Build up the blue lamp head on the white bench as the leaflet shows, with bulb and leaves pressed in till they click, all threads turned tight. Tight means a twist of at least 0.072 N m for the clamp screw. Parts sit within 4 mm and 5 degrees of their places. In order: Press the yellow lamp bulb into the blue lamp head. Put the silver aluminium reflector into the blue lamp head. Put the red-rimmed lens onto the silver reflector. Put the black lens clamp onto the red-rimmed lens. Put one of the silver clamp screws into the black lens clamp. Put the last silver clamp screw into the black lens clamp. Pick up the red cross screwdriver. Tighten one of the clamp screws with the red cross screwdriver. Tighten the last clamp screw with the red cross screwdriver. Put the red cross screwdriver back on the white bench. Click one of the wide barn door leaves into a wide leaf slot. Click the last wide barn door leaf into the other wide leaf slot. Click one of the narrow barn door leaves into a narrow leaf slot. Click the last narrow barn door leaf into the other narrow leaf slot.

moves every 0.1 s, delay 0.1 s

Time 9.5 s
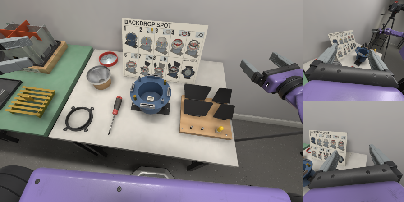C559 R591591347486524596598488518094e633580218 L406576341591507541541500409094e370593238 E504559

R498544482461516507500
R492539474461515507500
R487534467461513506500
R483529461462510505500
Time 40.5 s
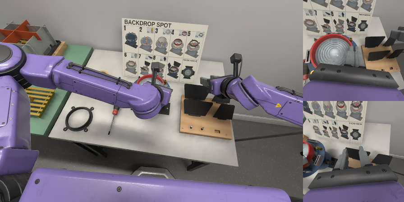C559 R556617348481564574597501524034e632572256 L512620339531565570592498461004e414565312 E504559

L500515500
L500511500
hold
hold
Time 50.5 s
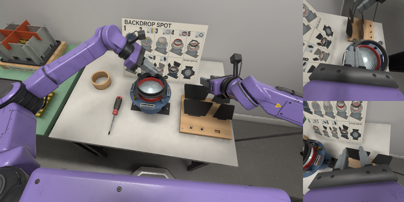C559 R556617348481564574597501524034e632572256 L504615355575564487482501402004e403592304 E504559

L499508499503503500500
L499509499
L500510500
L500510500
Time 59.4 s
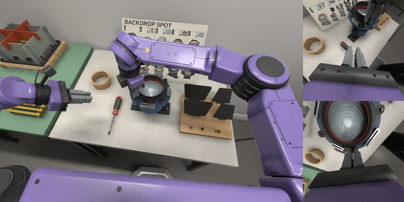C559 R483622332500600500554500416008e563569308 L441617324568564535545500411012e369559232 E504559

hold
hold
R500502500500500500509
hold
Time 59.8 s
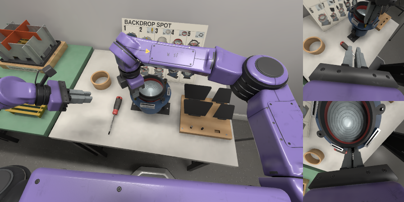C559 R482623332500600500554500416008e563569309 L441617324568564535545500411012e369559232 E504559

R500501500
hold
hold
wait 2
R501490499
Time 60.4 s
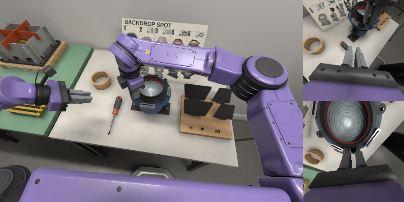C559 R482623332500600500554500416017e563569308 L441617324568564535545500411012e369559232 E504559

R504479495
R513470485
R523469473
R536481462
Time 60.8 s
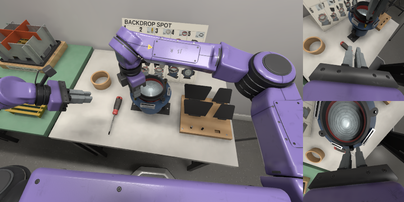C559 R485617329500600500554500416017e565566308 L441617324568564535545500411012e369559232 E504559

R546496457499500500503
R552511458
R555521462
R557529469
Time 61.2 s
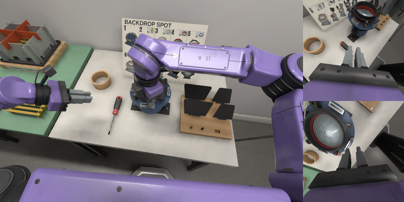C559 R499615317499600500554501416020e580566306 L441617324568564535545500411012e369559232 E504559

R558534474500500499500
R558538481
R558540486
R558542493
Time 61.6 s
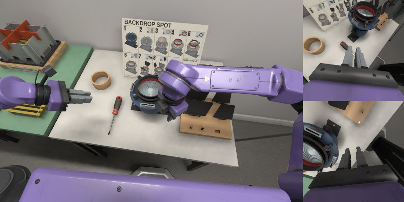C559 R518626309499600501554501416020e599571299 L441617324568564535545500411012e369559232 E504559

R556544498
R553545504
R549545508
R540541510
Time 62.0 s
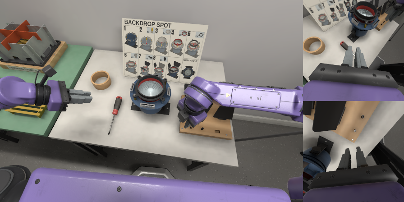C559 R536641309499600500554500416020e615577286 L441617324568564535545500411012e369559232 E504559

R530534509
R518522506
hold
hold
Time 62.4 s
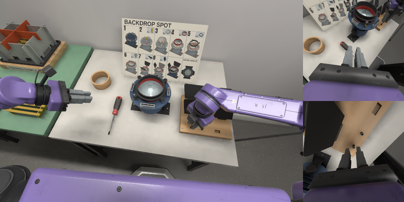C559 R546651311500600500554500416020e621580278 L441617324568564535545500411012e369559232 E504559

hold
hold
R500506501
R500513501e497510501
R500516501
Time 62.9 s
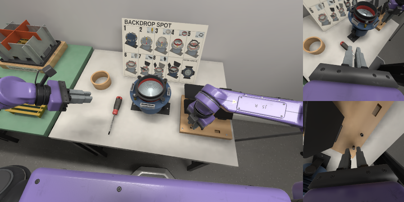C559 R546652312500600500554500416020e621580278 L441617324568564535545500411012e369559232 E504559

R500515500
R500509500
hold
hold
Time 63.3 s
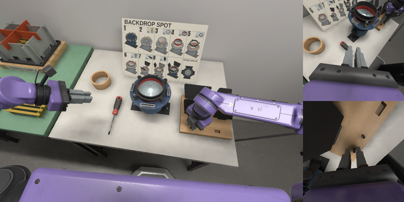C559 R546657312500600500554500416020e621584278 L441617324568564535545500411012e369559232 E504559

R500500500500500500487
hold
hold
hold
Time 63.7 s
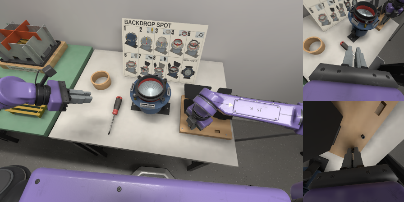C559 R546657312500600500554500416008e621584278 L441617324568564535545500411012e369559232 E504559

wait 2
R500493501
R499484502
R496470505
R493458510
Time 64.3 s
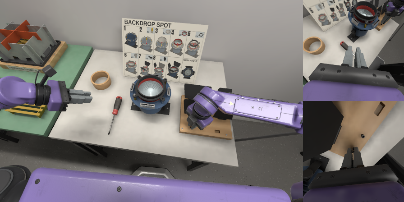C559 R546654312500600500554500416008e621583278 L441617324568564535545500411012e369559232 E504559

R487450517
R481446525
R475448533
R471451538
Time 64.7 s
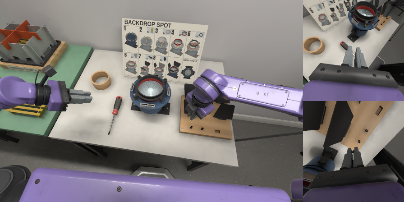C559 R541638318500600500554500416008e618577282 L441617324568564535545500411012e369559232 E504559

R468455542
R466458544
R465462546
R464468548
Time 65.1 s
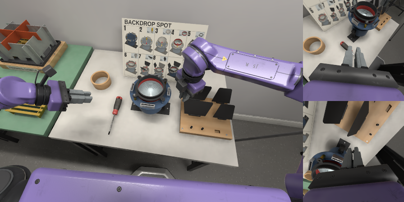C559 R531623331500600500554499416008e608569293 L441617324568564535545500411012e369559232 E504559

R463476550
R463486549
R470501540
R479513528
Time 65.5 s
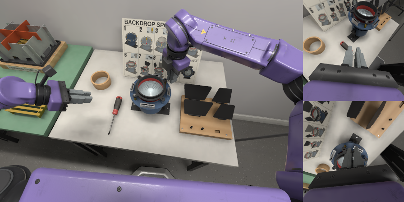C559 R519616347500600499554499416008e591564302 L441617324568564535545500411012e369559232 E504559

R489515515
hold
hold
hold
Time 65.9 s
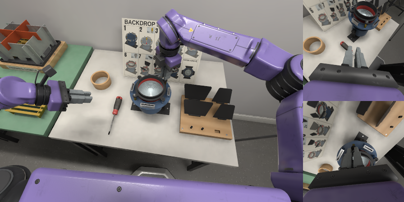C559 R514619352500600499554499416008e583565305 L441617324568564535545500411012e369559232 E504559

hold
R501504500
R502507500
R502508500
R501507500
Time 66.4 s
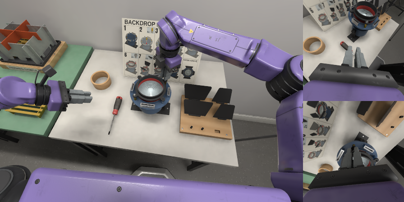C559 R515620353500600500554500416008e584566305 L441617324568564535545500411012e369559232 E504559

R500507500
R500506500
hold
hold
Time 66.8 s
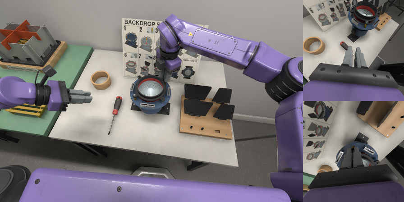C559 R515623353500600500554500416009e584567305 L441617324568564535545500411012e369559232 E504559

R500502501500500500509
hold
hold
hold
